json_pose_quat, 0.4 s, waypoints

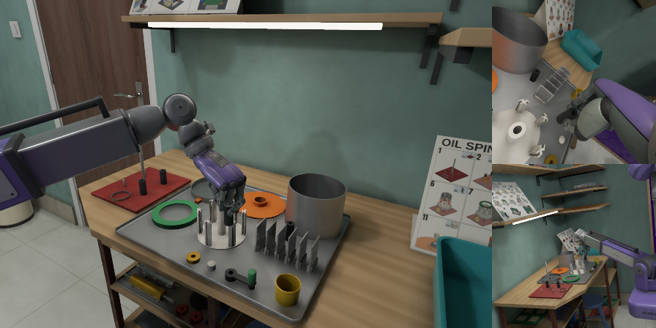R 630 -383 138, 0 0 -100, 14 -99 0, 13, tips 15 31 122, 24 61 123, 6 58 123, -8 29 64, -17 31 56. Base. Camera 193 -738 484, 75 53 -39, 59 -81 3
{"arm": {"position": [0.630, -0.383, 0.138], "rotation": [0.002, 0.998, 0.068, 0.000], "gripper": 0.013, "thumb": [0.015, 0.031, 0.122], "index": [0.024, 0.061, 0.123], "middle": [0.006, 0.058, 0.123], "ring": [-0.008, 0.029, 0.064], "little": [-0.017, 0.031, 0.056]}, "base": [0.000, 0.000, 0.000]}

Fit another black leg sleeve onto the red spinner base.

{"arm": {"position": [0.612, -0.230, 0.147], "rotation": [0.000, 0.988, 0.151, 0.000], "gripper": 0.000, "thumb": [0.016, 0.046, 0.117], "index": [0.023, 0.055, 0.122], "middle": [0.006, 0.051, 0.120], "ring": [-0.008, 0.029, 0.063], "little": [-0.017, 0.031, 0.057]}}
